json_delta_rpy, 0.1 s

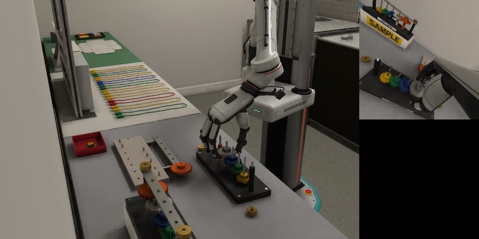R 603 334 878, 3 1 -100, 92 -38 3, 59, tips 21 27 177, 30 108 178, 6 107 178, -18 101 173, -39 104 155. Base. Camera 1369 1073 1452, -56 -72 -40, -78 63 -3

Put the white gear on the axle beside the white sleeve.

{"arm": {"position": {"x": 0.0, "y": -0.1, "z": -0.4}, "grip": 0.46, "thumb": {"thumb_x": -0.1, "thumb_y": -1.2, "thumb_z": 0.0}, "index": {"index_x": 0.1, "index_y": 1.9, "index_z": 0.1}, "middle": {"middle_x": -0.1, "middle_y": 2.1, "middle_z": 0.1}, "ring": {"ring_x": 0.0, "ring_y": 1.0, "ring_z": 0.0}, "little": {"little_x": 0.0, "little_y": 1.0, "little_z": 0.0}}}
